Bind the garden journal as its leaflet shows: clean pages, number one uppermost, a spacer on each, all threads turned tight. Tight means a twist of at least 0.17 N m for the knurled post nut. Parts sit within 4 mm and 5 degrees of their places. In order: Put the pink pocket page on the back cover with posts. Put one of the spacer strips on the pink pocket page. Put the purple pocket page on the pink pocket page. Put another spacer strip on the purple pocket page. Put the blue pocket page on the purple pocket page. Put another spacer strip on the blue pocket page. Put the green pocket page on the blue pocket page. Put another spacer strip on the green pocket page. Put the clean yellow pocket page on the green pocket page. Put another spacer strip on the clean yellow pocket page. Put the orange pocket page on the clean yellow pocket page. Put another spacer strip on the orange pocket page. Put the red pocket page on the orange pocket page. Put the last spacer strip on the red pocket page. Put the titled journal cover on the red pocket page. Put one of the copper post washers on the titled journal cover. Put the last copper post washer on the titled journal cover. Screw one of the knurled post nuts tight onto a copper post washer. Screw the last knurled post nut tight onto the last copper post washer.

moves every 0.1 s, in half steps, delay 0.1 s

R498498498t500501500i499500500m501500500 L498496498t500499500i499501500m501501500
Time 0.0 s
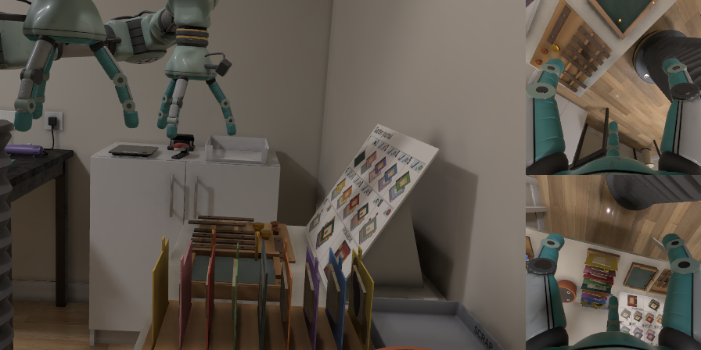C510 R439521427500600500523500597142t500418647i571541647m429541647e425477360 L468531514500600500477500403142t500582647i571459647m429459647e431490572

Rt500509500i492496500m508496500 Lt500491500i492505500m508505500
R496496498t500512500i490494500m510494500 Lt500488500i490506500m510506500
Rt500511500i491494500m509494500 L496496498t500489500i490505500m510505500
Rt500508499i491495499m509495499 Lt500492500i490505500m510505500
Rt500506500i491495500m509495500 Lt500494500i490505500m510505500
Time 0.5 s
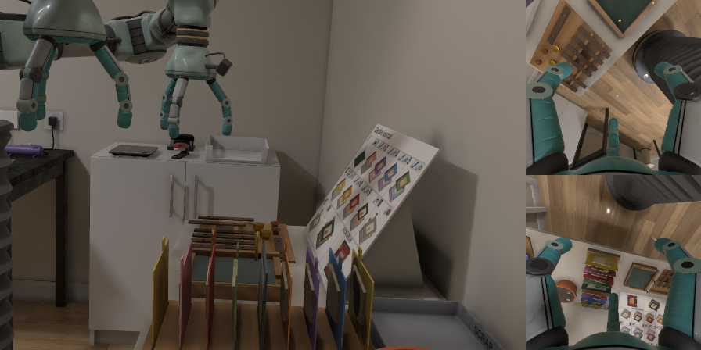C510 R439521427500600500523500597125t500430647i561535647m439535647e425477360 L468531514500600500477500403125t500570647i561465647m439465647e431490572

Rt500505500i491495500m509495500 Lt500495500i491506500m509506500
Rt500506500i490494500m510494500 Lt500495500i491506500m509506500
Rt500507500i490494500m510494500 Lt500493500i490506500m510506500
Rt500508500i490494500m510494500 Lt500492500i490506500m510506500
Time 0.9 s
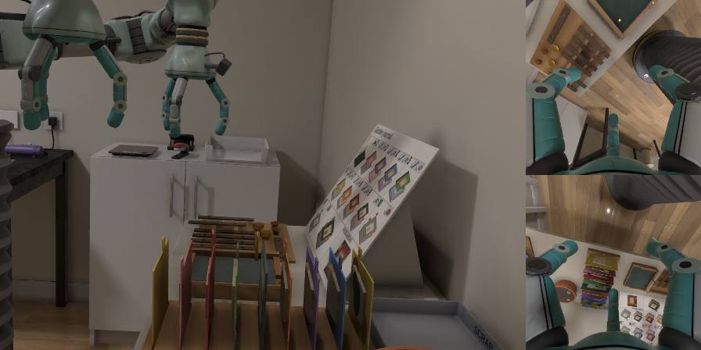C510 R439521427500600500523500597103t500437647i550529647m450529647e425477360 L467531514500600500477500403103t500563647i550471647m450471647e431490572

Rt500508500i490494500m510494500 Lt500491500i490506500m510506500
Rt500508500i490494500m510494500 Lt500492500i490506500m510506500
Rt500508500i490494500m510494500 Lt500492500i489506500m511506500
Rt500508500i489494500m511494500 Lt500492500i489506500m511506500
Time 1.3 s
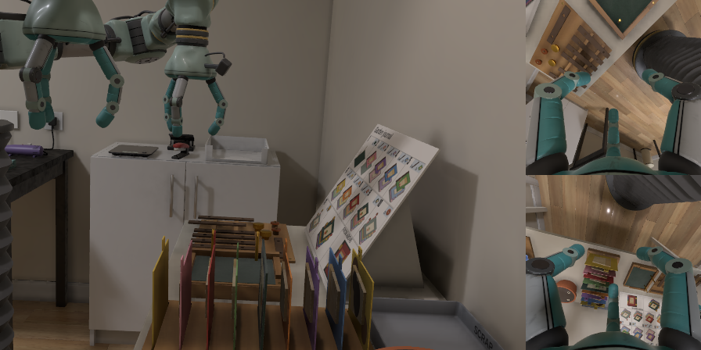C510 R439521427500600500523500597078t500447647i538522647m462522647e425477360 L467531514500600500477500403078t500553647i538478647m462478647e431490572

Rt500511500i489494500m511494500 Lt500489500i489506500m511506500
Rt500512500i489494500m511494500 Lt500488500i490505500m510505500
Rt500512500i489494500m511494500 Lt500488500i495503500m505503500
Rt500512500i489493500m511493500 Lt500487500i497502500m503502500
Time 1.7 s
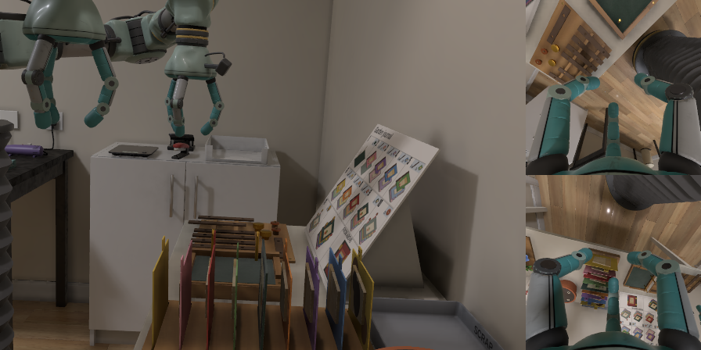C510 R439521427500600500523500597050t500460647i526515647m474515647e425477360 L467531514500600500477500403050t500540647i525485647m475485647e431490572

Rt500513500i495497500m505497500 Lt500498499i497502499m503502499
Rt500513500i495497500m505497500 Lt500493498i489506496m511506496
Rt500512500 Lt500495500i499500500m501500500
Rt500505498i490494496m510494496 Lt500493499i495503498m505503498
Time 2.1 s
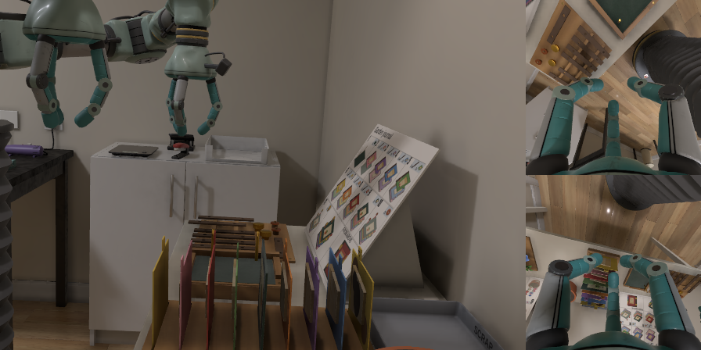C510 R439521427500600500523500597026t500475647i517510647m483510647e425477360 L467531514500600500477500403035t500531646i520488646m480488646e431490572

Rt500504499i499499499m501499499 Lt500490497i491505496m509505496
Rt500502500 Lt500499500i504498501m496498501
hold
Lt500504502
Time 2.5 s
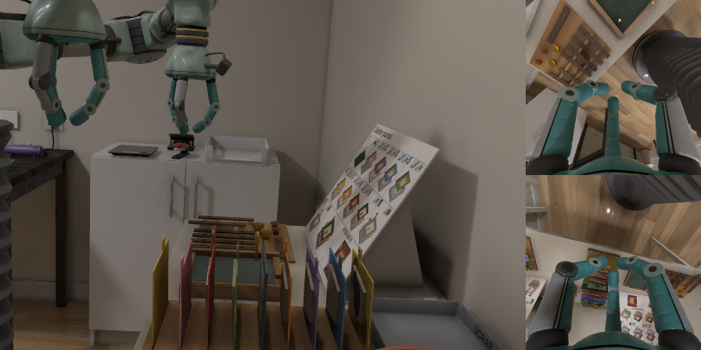C510 R439521427500600500523500597015t500483646i513507646m487507646e425477360 L467531514500600500477500403019t500521644i513492643m487492643e431490572

hold
hold
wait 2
R496496498 L496494498
hold
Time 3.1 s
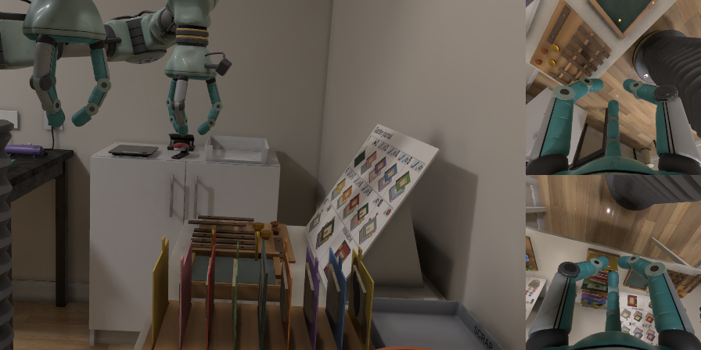C510 R439521427500600500523500597017t500483646i514508646m486508646e425477360 L467531514500600500477500403034t500525646i522487646m478487646e431490572

hold
R496496498 L496496496
hold
hold
R496498498
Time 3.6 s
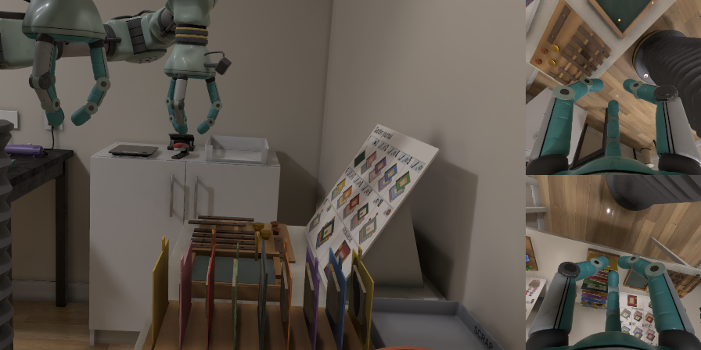C510 R439520427500600500523500597017t500483646i514508646m486508646e425477360 L467531514500600500477500403034t500525646i522487646m478487646e431490572

R496494498 L496492500
R496480498e500484500 L496478500e502482498
R498462498e500466500 L498462500e502466498
R498448498e500452500 L498448498e504452496
R496450498e502452500 L498448498e504452496
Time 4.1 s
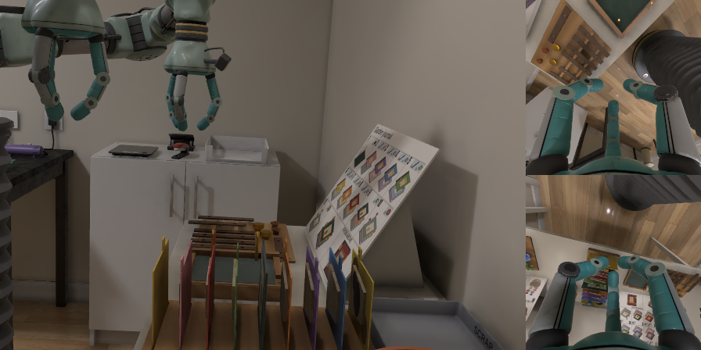C510 R439518427500600500523500597017t500483646i514508646m486508646e424474360 L467528514500600500477500403034t500525646i522487646m478487646e431488572

R496460498e502462500 L496460498e504460498
hold
L498492498
hold
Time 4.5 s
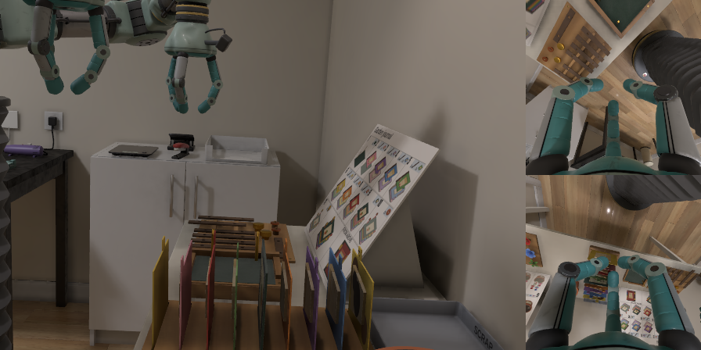C510 R439510427500600500523500597017t500483646i514508646m486508646e425467360 L467521514500600500477500403034t500525646i522487646m478487646e431480572

hold
hold
hold
B501500502
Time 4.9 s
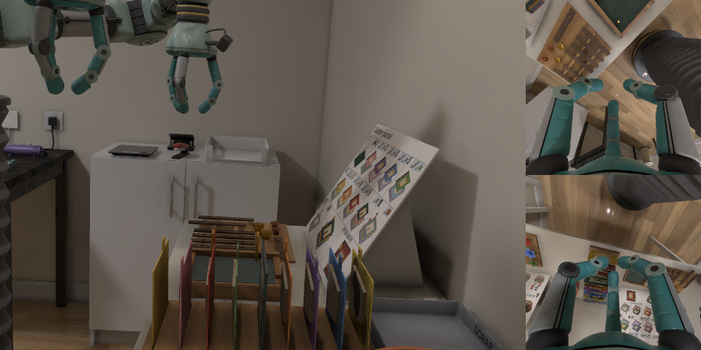C510 R439511427500600500523500597017t500483646i514508646m486508646e425467360 L467521514500600500477500403034t500525646i522487646m478487646e431480572

L496496498 B506502512
B514505528
B522508545
B529511558
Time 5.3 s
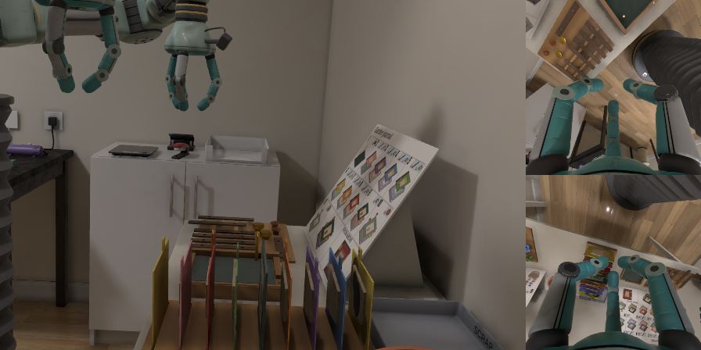C510 R443510432500600500518500598017t500483646i514508646m486508646e431467363 L467520520500600500482500402034t500525646i522487646m478487646e430480575

B533513565
B533513567
B531512564
B527510555
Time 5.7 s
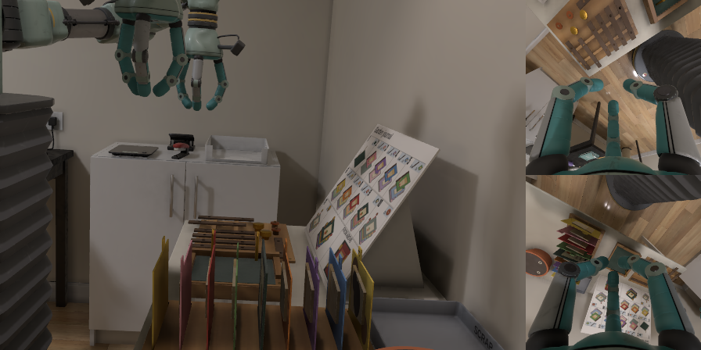C510 R462511454499600500499500600017t500483646i514508646m486508646e460467382 L468522545499600500501500400034t500525646i522487646m478487646e420480591

B520508541
B511504524
hold
hold
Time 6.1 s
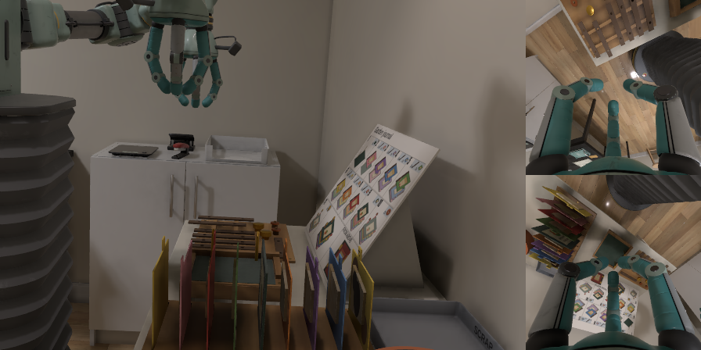C510 R468511467500600499489500599017t500483646i514508646m486508646e477467398 L465521559500600499512499401034t500525646i522487646m478487646e411480600

hold
hold
hold
hold
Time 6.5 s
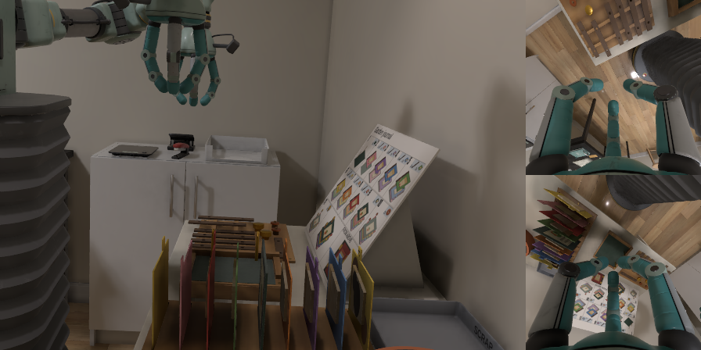C510 R468510465500600500489500599017t500483646i514508646m486508646e477467398 L465521557500600500511500401034t500525646i522487646m478487646e412480600

hold
hold
hold
hold
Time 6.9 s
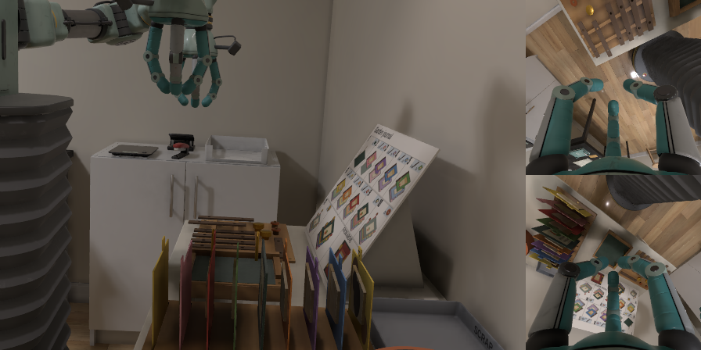C510 R468511466500600500489500599017t500483646i514508646m486508646e477467398 L465521558500600500511500401034t500525646i522487646m478487646e412480600

R500500496502498502500 L498498498
R502504496504492504500
R504508492508486508500
R504512486512478510500
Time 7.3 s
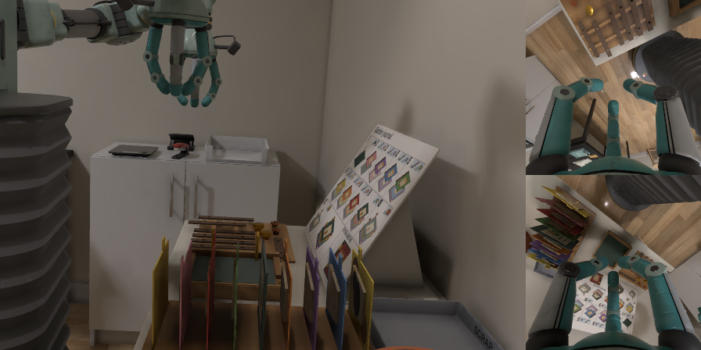C510 R468511466498600501486499599017t500483646i514508646m486508646e477468398 L465521558500600500511500401034t500525646i522487646m478487646e412480600

R506516480516472514500
R507520474520466516500 L498496496
R509524472526462515500
R509530468532458515500
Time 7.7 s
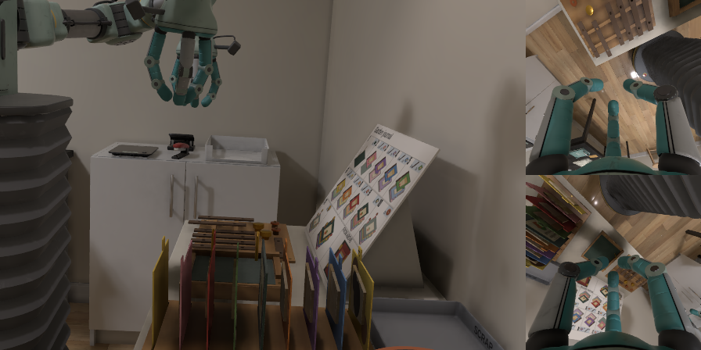C510 R470514463489599510470487595017t500483646i514508646m486508646e478474391 L465521558500600500511500401034t500525646i522487646m478487646e412480600

R511532464538456513500
R511534458542454511500
R513536452546452507500
R513538448550454501500
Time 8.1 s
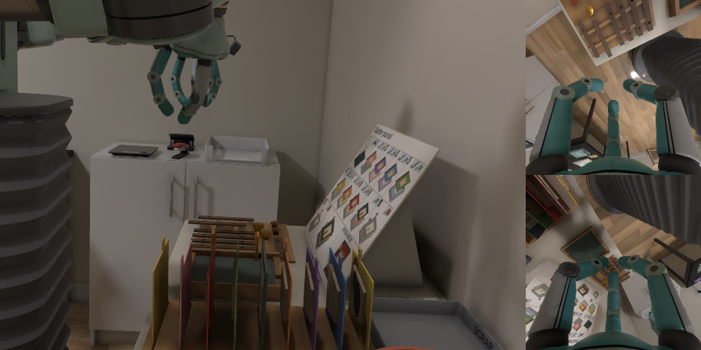C510 R471520457476593527449464578017t500483646i514508646m486508646e475486377 L465521558500600500511500401034t500525646i522487646m478487646e412480600

R513538442554456495500
R513538438556460489500
R512538432556462483500e430558404
R512536430553466475500
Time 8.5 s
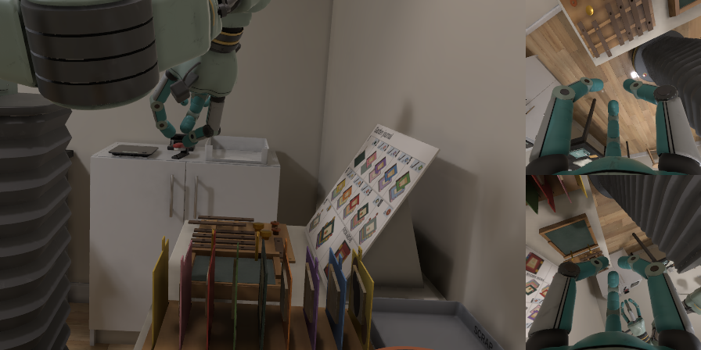C510 R474527448469582548431446547017t500483646i514508646m486508646e467499361 L465521558500600500511500401034t500525646i522487646m478487646e411480600

R512534426551472469500
R510532424547476465500
R508530422541480461500
R508526422535484457500
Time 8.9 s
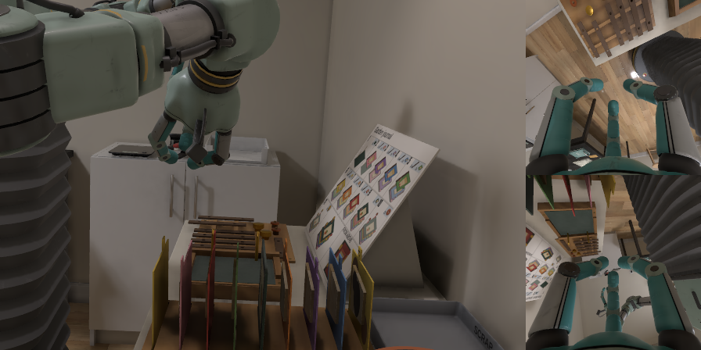C510 R476533436473570567415450518017t500483646i514508646m486508646e452507344 L465521558500600500511500401034t500525646i522487646m478487646e411480600

R506524422529486455500
R506520426525490455500e421492444
R504516430519490458500
R503512434513492460500
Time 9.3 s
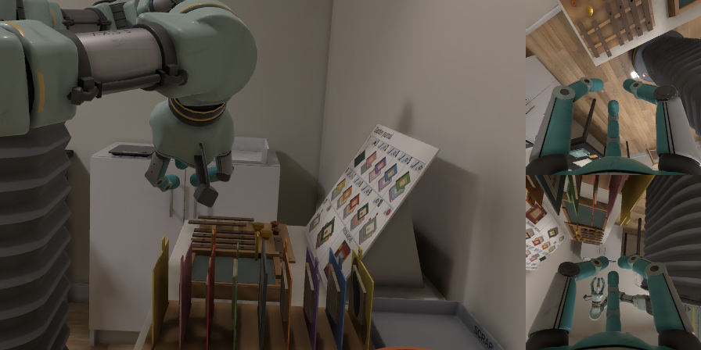C510 R478537423485562577404472504017t500483646i514508646m486508646e437509333 L465521557500600500511500401034t500525646i522487646m478487646e412480600

R503510440509494464500
R501508448505496468500
R501506458503496474500
R499504468502496478500
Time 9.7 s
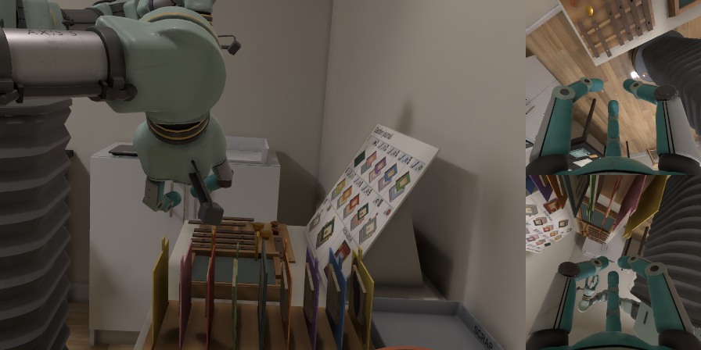C510 R479539413495560580400493499017t500483646i514508646m486508646e426505326 L465521557500600500511500401034t500525646i522487646m478487646e412480600

R500500478502498484500
R498498486
R498498494500500496500
hold
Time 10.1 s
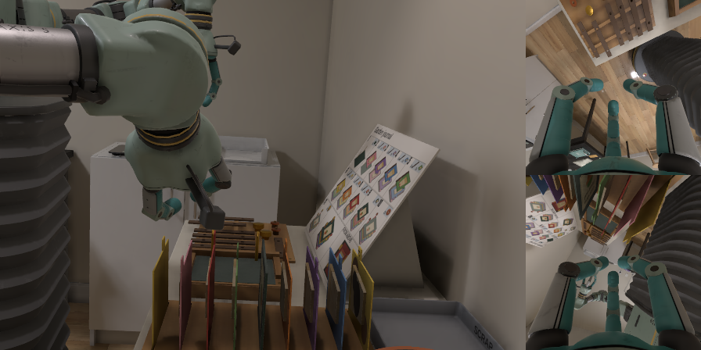C510 R479539409499560580400502498017t500483646i514508646m486508646e421503323 L465521557500600500511500401034t500525646i522487646m478487646e412480600

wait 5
R498496502
hold
hold
R496498502
hold
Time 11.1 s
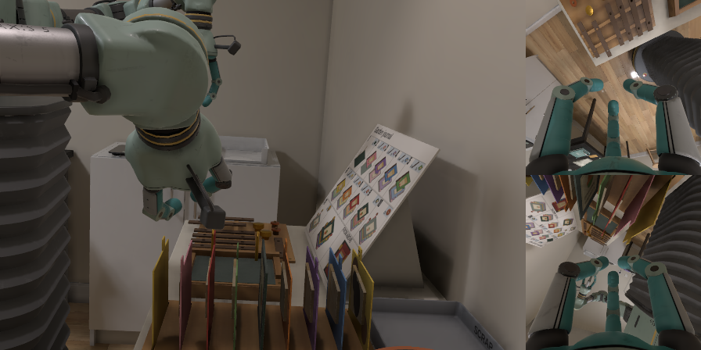C510 R480539409499560580400502498017t500483646i514508646m486508646e421503323 L465521557500600500511500401034t500525646i522487646m478487646e412480600

hold
R498516500 L504512490502500500500
R498538502 L511530476
R498568502 L521554458506502500500
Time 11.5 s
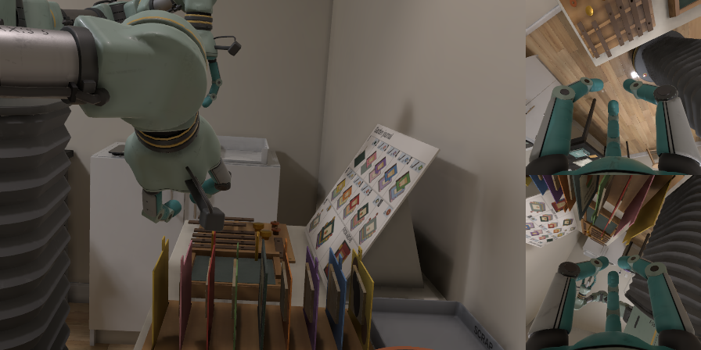C510 R479541410499560580400502498017t500483646i514508646m486508646e421503323 L465522557500600500511500401034t500525646i522487646m478487646e412480600

R498590502 L529570445508504500500
R498598502 L533582435510504500500
R498594502 L536590431510504500500
R498574502 L536592429508504500500
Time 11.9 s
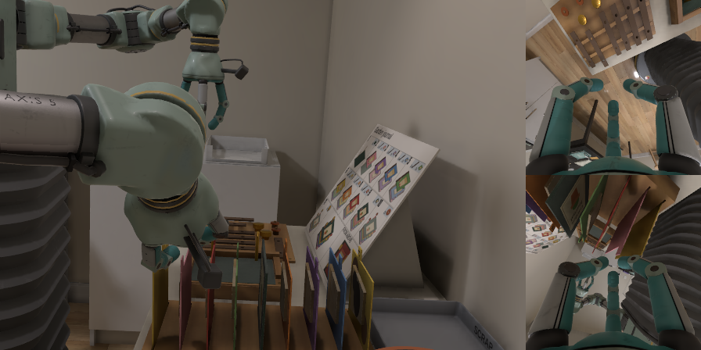C510 R480556410499560580400502498017t500483646i514508646m486508646e421508325 L471535547500600505510505401034t500525646i522487646m478487646e421485596

R496556500t500504500i497499500m503499500 L536592429508504500500
R496530500t500505500i496498500m504498500 L534592431508502500500
Rt500505500 L536594431510502500500
Rt500505500i496498500m504498500 L536594431510504500500
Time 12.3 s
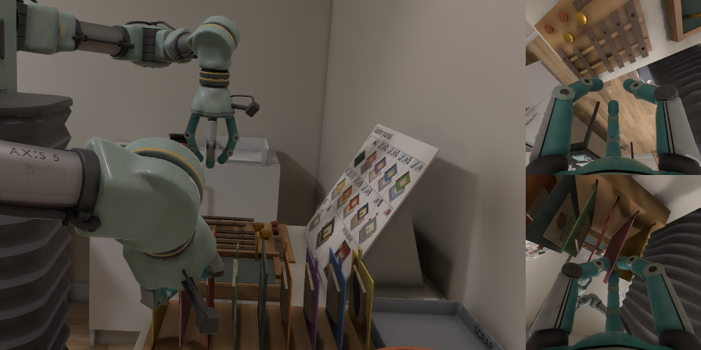C510 R479566410499560580400502498011t500487647i512507646m488507646e422513326 L478551535499599511508511401034t500525646i522487646m478487646e434493587

R498498502t500505500i496498500m504498500 L536592431510504500500
Rt500503500i496498500m504498500 L533590435510504500500e558560423
R498498502t500499500i500499500m504497500 L529586441512504500500
Ri501500500m505496500 L519572460512504500500
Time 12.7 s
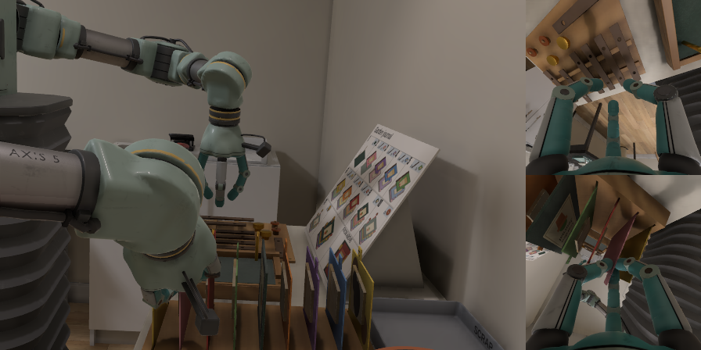C510 R479566410499560580400502498004t500490647i509506647m491506647e422513326 L484567524498598517505517402034t500525646i522487646m478487646e446502574

R498498502500498500500t500502499i499499499m502498499 L510554478512506498500e529514455
Rt500512495i488493493m511493492e510492502 L502530494508504498500e517498476
Rt500520489i478487484m520488483e514480500
Rt500524484i473484477m526484476e516474500
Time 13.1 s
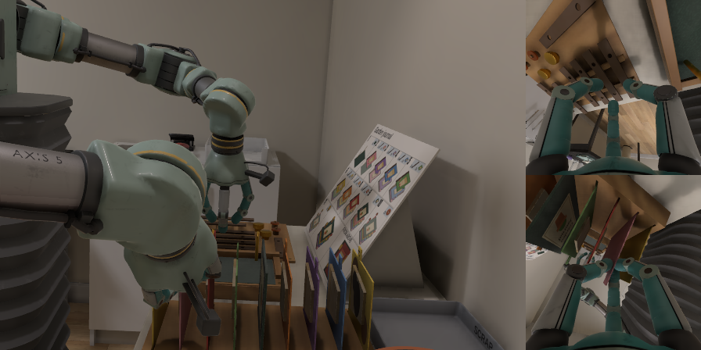C510 R479566410499560580400502497000t500491647i507505646m494505646e422513326 L486577519499597524503524403034t500525646i522487646m478487646e451507566

Rt500523485i474484478e516472500
Rt500522486m524484479e514474500
Re514474500
Re516474502
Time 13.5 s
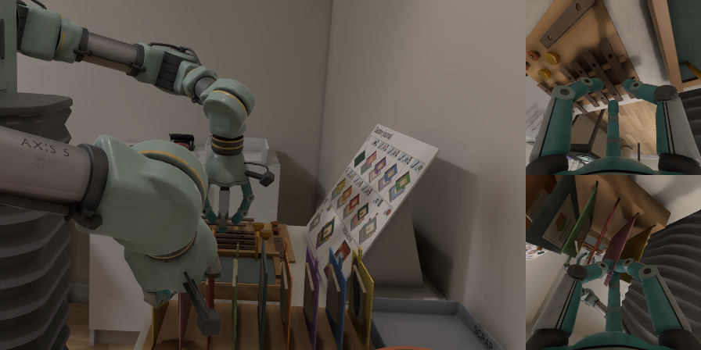C510 R480566410499560580400502497000t500492646i506504645m495504645e424508326 L486577520500597524503524403034t500525646i522487646m478487646e451506566

Re518476504
Re514476502
Re516478504
Re516476504
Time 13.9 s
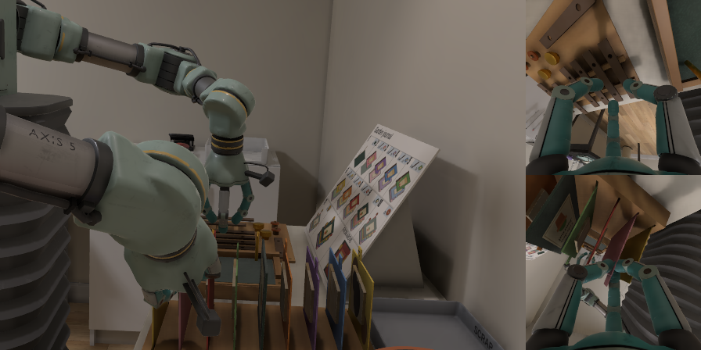C510 R480566410499560580400502497000t500492646i506504645m495504645e426503326 L486577520500597524503524403034t500525646i522487646m478487646e451506566

R498486502 L498500500
R498466502 L498502500502500500500
R496440504 L498504500
R496414512
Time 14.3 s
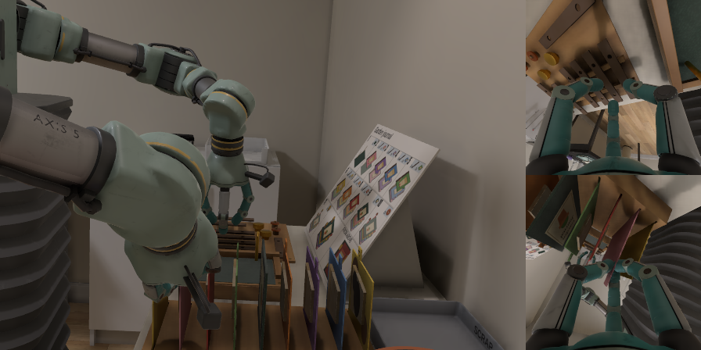C510 R480563410499560580400502497000t500492646i506504645m495504645e428500326 L486577519499597524503524403034t500525646i522487646m478487646e452507565

R497398528502502502500
R499396548506508506500
R503406556514516512500
R507426554520524520500
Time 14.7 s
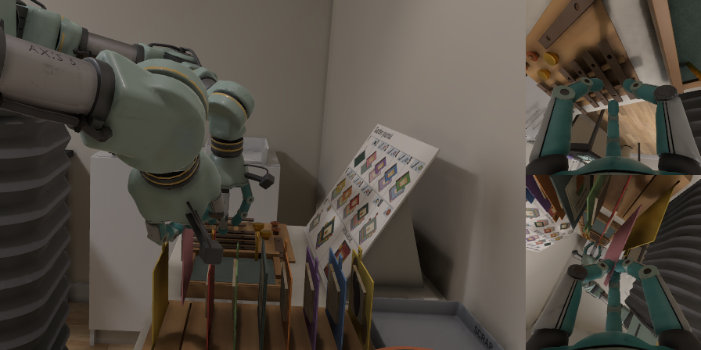C510 R480547415500559581400500500000t500492646i506504645m495504645e426495325 L486578519499597525503525403034t500525646i522487646m478487646e452507565

R509442546525530523500
R509450542527532525500
R509456540527532525500
R507462540527532525500
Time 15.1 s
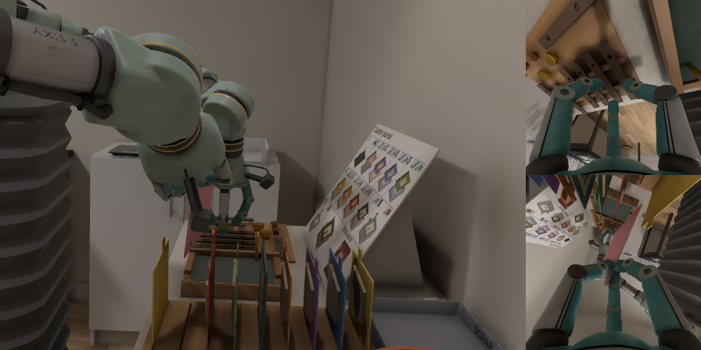C510 R482536423507547588402485516000t500492646i506504645m495504645e426494325 L486578519499597525503525403034t500525646i522487646m478487646e452507565

R503474542527532525500
R499486544527532523500
R495500546527532525500
R491512546527534525500
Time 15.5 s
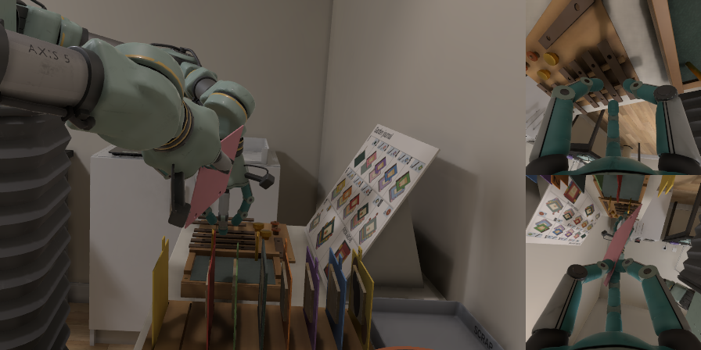C510 R483532431518535592410467530000t500492646i506504645m495504645e426496325 L486578519499597525503525403034t500525646i522487646m478487646e452507565

R489522548527534525500
R487526548527532525500
R487528548527532523500
R485530548527532523500
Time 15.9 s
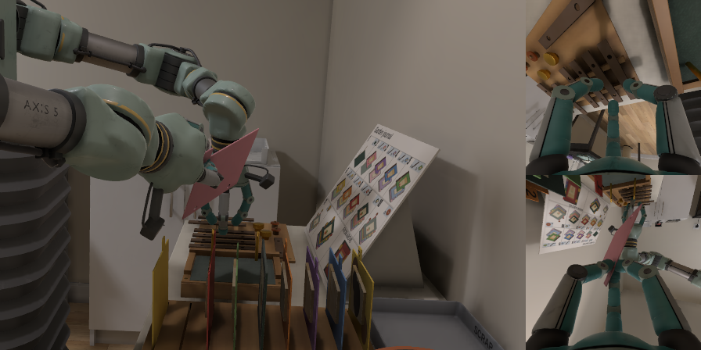C510 R482536439532524592424449540000t500492646i506504645m495504645e428502326 L486578519499597525503525403034t500525646i522487646m478487646e452507565

R485532548527534525500
R485530550527534525500t500522485m523484480e503600534
R485530550527534525500e501604540
R485530550525532525500e497608548
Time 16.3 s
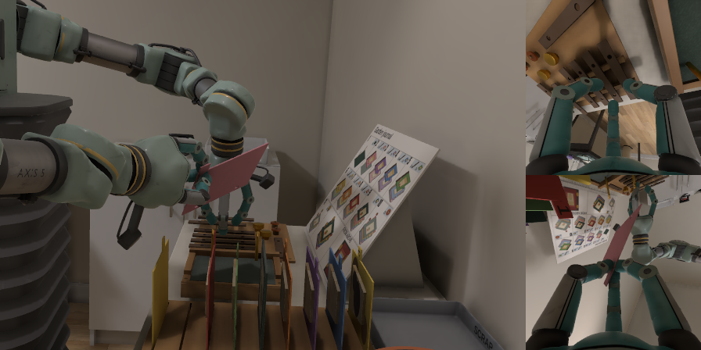C510 R481542447547516587442432544000t500492646i506504645m495504645e429516330 L486578519499597525503525403034t500525646i522487646m478487646e452507565

R485530548525532525500e495608554
R485530548525532525500e491608562
R485530550527534525500e488610570
R485530550527534523500
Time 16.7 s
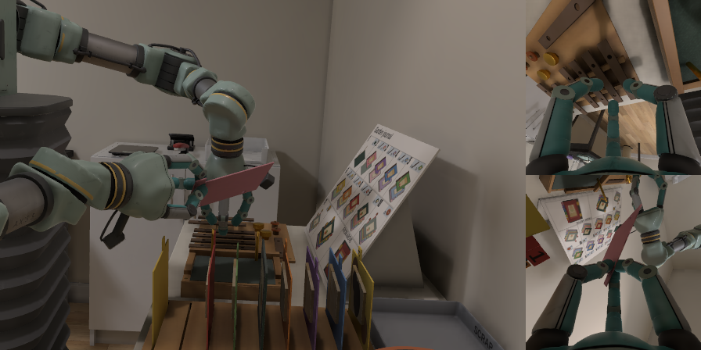C510 R479547455560512579462418542000t500492646i506504645m495504645e428535339 L486578520499597525503525403034t500525646i522487646m478487646e452507565

R487532548527534523500
R491538544527532525500
R497544536527532525500
R505554528525532523500
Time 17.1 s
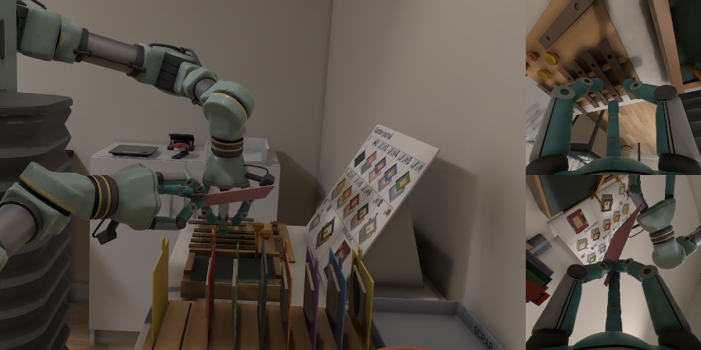C510 R478553463573510567482407533000t500493646i506504645m495504645e423554353 L486578520499597525503525403034t500525646i522487646m478487646e452507565

R510554516522528521500
R512548508516522518500
R510536502512516512500e477524531
R506522500e490512518
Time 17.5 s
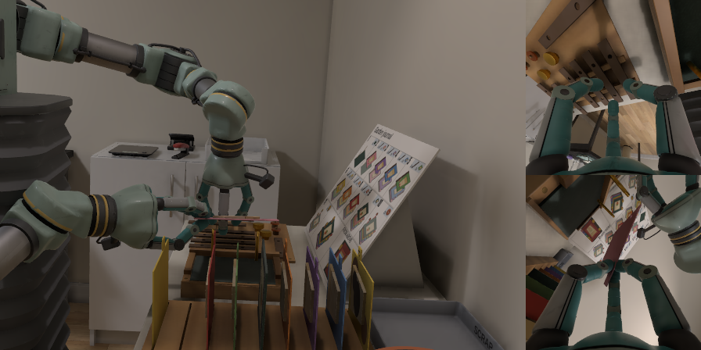C510 R480563465582512556499403522000t500493646i506504645m495504645e413566365 L486578520499597525503525403034t500525646i522487646m478487646e452507565

hold
R500502500502502502500
hold
hold
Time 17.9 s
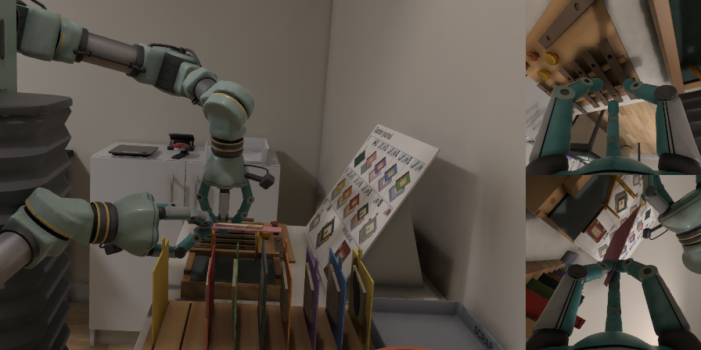C510 R481565465583512554501402520000t500493646i506504645m495504645e411567367 L486578520499597525503525403034t500525646i522487646m478487646e452507565

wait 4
L498498502
hold
hold
hold
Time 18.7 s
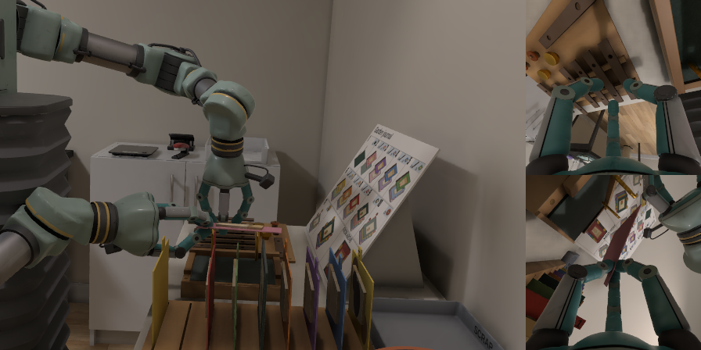C510 R481565465583512554502402520000t500493646i506504645m495504645e411568367 L486578520499597525503525403034t500525646i522487646m478487646e452507565

R494502508500494498500 L498512500
R490506518502488498500t500523485m522484481 L498528500
R490512522502486498500 L498542500
R490514522502488500500 L500544498
R492516514502492500500 L498538498
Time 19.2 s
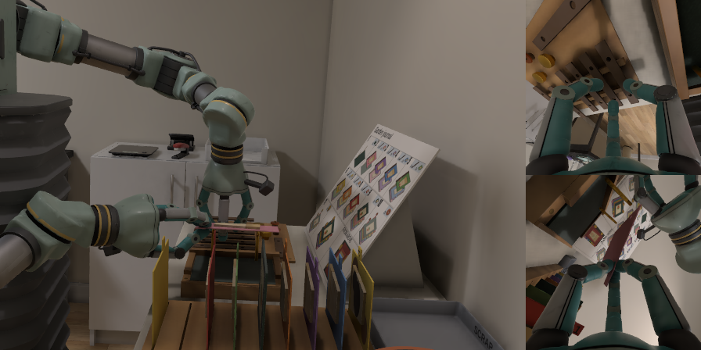C510 R480566468581511558500402519000t500493646i506504645m495504645e412567367 L486582520499597525503525403034t500525646i522487646m478487646e451509565

R494514508 L498528498t500496500i497502500m503502500
R496516502498498500500 L498516500t500495500i496503500m504503500
R498516500496498500500 L498506500t500494498i492505497m508505497
R498526502490500498500 Lt500498500i498501500m502501500
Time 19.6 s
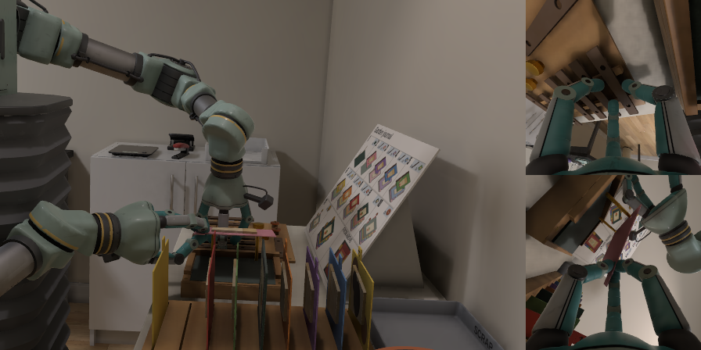C510 R479569470579511561499402519000t500493646i506504645m495504645e411568367 L486588520499597525503525403029t500522646i520489647m480489647e451513563

R500536504484500498500 Lt500499501i497502501m503502501
R498540506480500498500e514500508 Lt500502501
R498538504480500500500t500518489i480488485m517487487e518498508 Li497502500m503502500
R498524502t500506497i493496496m506495496 Lt500493497i492505496m508505496
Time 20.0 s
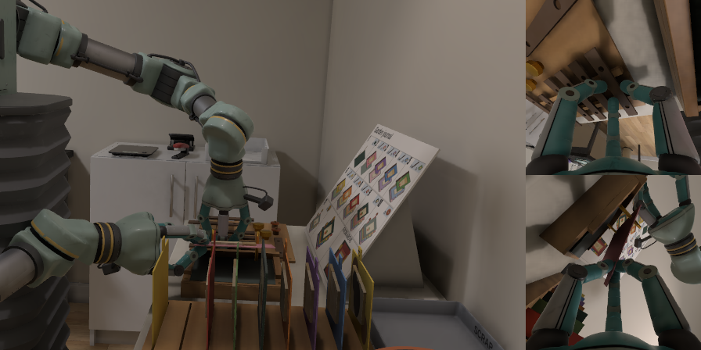C510 R479575470578515560499404526000t500493646i506504645m495504645e412568368 L486588520500597525503525403023t500521647i516490647m484490647e451513563

R498512502494500500500t500499500i501500500m499500500 Lt500483493i482511489m518511489
Rt500498500i502501500m499501500 Lt500477489i476515483m525514483
Rt500497499i503501499m498501499 Li480514486m520513486
Rt500497499i503502499m497502499 Lt500481491i486513489m514513489
